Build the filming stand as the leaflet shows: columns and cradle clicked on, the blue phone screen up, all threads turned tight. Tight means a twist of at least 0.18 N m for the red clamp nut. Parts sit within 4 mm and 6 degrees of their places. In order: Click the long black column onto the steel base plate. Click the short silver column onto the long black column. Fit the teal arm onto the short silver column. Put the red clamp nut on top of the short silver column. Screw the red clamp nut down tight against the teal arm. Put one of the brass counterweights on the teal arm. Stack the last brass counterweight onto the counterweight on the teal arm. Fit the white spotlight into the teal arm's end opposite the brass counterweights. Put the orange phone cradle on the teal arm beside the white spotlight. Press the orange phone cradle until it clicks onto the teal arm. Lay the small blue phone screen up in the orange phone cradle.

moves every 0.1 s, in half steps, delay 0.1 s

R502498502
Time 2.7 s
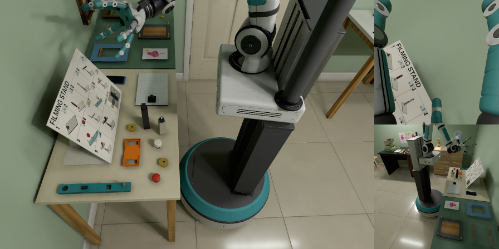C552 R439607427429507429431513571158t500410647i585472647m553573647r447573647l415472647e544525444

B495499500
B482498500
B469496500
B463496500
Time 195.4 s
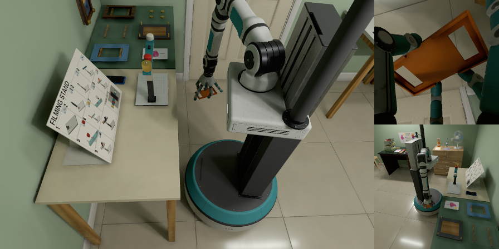C552 R543774537500600500458500591066t500456646i589471645m525531646r477531646l400467640e550612514

R500458498e500460500
R500456498e502458500
R502460500e502462500
R502468500e502470502
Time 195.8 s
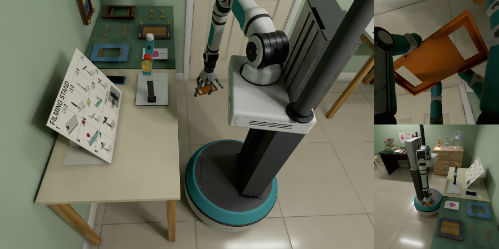C552 R543766537500600500458500591066t500456646i589471645m525531646r477531646l400467640e550604514

R500470498e500472502
R500472498e500474502
R500478498e500480502
R500486498
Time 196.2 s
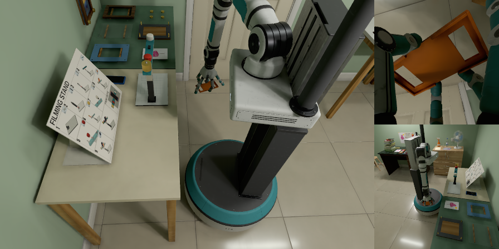C552 R543760537500600500458500591066t500456646i589471645m525531646r477531646l400467640e550598514

R500492498
hold
hold
hold
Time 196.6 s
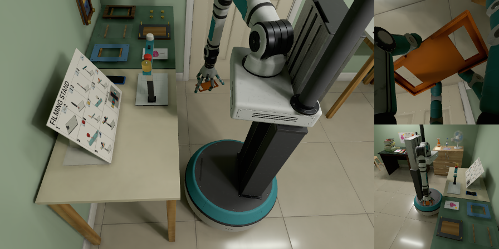C552 R543760537500600500458500591066t500456646i589471645m525531646r477531646l400467640e550598514

R502470500
R502440500
R500412502m504476493r495475492
R500396500500502500500
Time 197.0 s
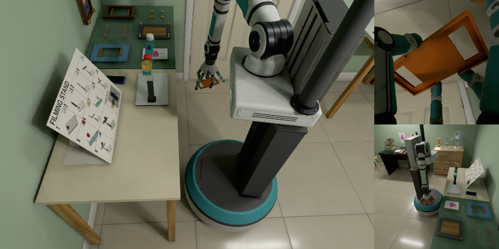C552 R543749537500600501458499591066t500456646i589471645m525531646r476531646l400467640e551588512

R496388498500504500500
R491386493498504500500
R485388491498506500500
R483388489500508500500
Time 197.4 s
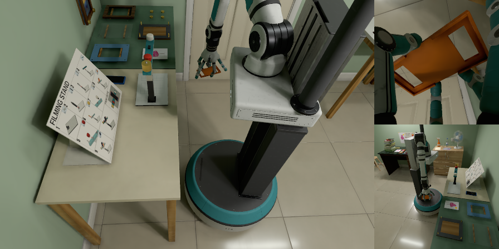C552 R541725536500600500461500592066t500456646i589471645m525532646r476531646l400467640e552566503

R481390485504508502500
R477390483506508504500
R471392480508508503500
R468394476510508505500
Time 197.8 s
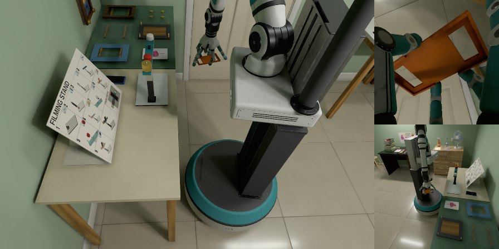C552 R536702533498600505467495594066t500456646i589471645m525532646r476531646l400467640e553548488

R464398472511510507500
R460400471513510509500
R456402467513510511500
R454404465513510513500
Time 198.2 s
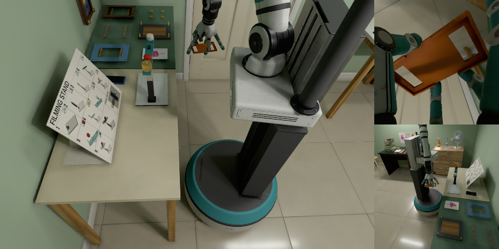C552 R527680527492599515474484595066t500456646i589471645m525532646r476531646l400467640e557533468

R449408461511510513500
R445412460511510515500
R439416458507510516500
R435420456501508512500
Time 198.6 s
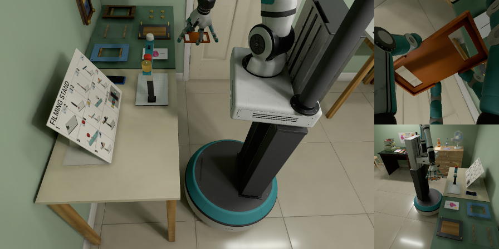C552 R515661519484596524484474595066t500456646i589471645m525532646r476531646l400467640e564525448

R431426454494508506500
R427432453488508503500
R422438449482508497500
R418446447480506493500
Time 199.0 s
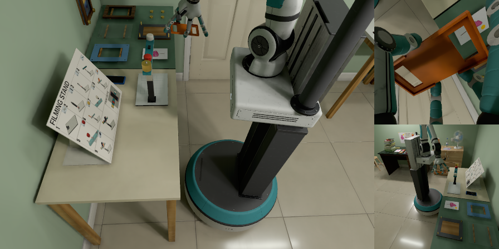C552 R500647508483597518491480598066t500456646i589471645m525532646r476531646l400467640e567524439

R414458446479506491500
R410470444481506489500
R408488442483504487500
R410506440485504487500
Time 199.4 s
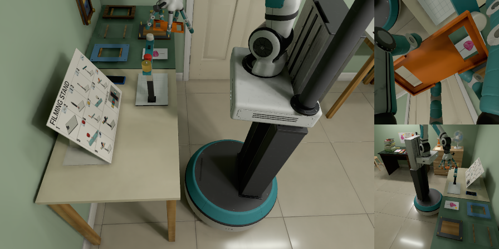C552 R481640495492599506494494600066t500456646i589471645m525532646r476531646l400467640e558525442

R418528447487504489500
R433542456491502491500
R456546471496500494500
R475540482498500498500
